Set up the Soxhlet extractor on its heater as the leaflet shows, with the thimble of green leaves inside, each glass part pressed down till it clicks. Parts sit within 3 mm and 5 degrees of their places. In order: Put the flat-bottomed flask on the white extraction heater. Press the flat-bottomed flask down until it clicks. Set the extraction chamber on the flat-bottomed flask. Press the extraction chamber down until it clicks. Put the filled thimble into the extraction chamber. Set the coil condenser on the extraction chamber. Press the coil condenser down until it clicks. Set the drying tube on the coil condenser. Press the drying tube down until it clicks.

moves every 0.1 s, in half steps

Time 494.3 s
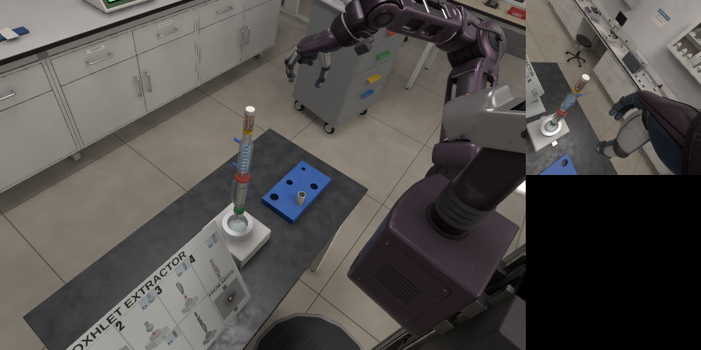C549 R536602410500600500404500527045t513510605i520568605m505569605r492533555l482533550e622577415

done
